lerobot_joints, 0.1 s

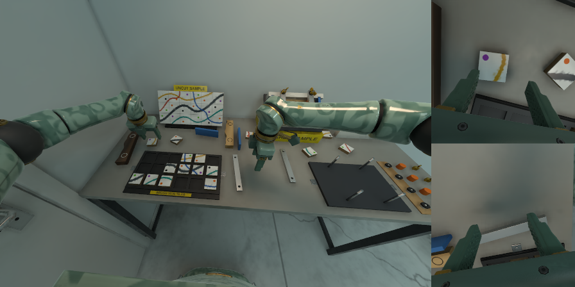R joints 98 29 -105 96 -115 89 -50, 482 -121 103, 0 1 -100, -100 0 0, 64. L joints 85 43 -93 64 -120 78 6, 617 353 61, 21 0 -98, 8 -100 2, 64. Torso joints 359. Base. Head 5 46. Camera 139 6 536, 69 6 -72, 8 -100 0
{"right_j1.pos": 98.3, "right_j2.pos": 29.0, "right_j3.pos": -105.4, "right_j4.pos": 95.9, "right_j5.pos": -115.3, "right_j6.pos": 89.3, "right_j7.pos": -49.9, "right_grip.pos": 58, "left_j1.pos": 85.3, "left_j2.pos": 42.6, "left_j3.pos": -93.3, "left_j4.pos": 64.1, "left_j5.pos": -119.6, "left_j6.pos": 78.0, "left_j7.pos": 6.3, "left_grip.pos": 58, "t1.pos": 358.7, "forward.pos": 0.0, "left.pos": 0.0, "turn_left.pos": 0.0, "pan.pos": 4.6, "tilt.pos": 46.0}

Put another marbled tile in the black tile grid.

{"right_j1.pos": 98.3, "right_j2.pos": 29.0, "right_j3.pos": -105.4, "right_j4.pos": 95.9, "right_j5.pos": -115.3, "right_j6.pos": 89.3, "right_j7.pos": -49.9, "right_grip.pos": 58, "left_j1.pos": 83.7, "left_j2.pos": 41.4, "left_j3.pos": -92.8, "left_j4.pos": 60.0, "left_j5.pos": -120.5, "left_j6.pos": 75.8, "left_j7.pos": 9.8, "left_grip.pos": 58, "t1.pos": 358.7, "forward.pos": 0.0, "left.pos": 0.1, "turn_left.pos": 0.0, "pan.pos": 4.6, "tilt.pos": 46.0}
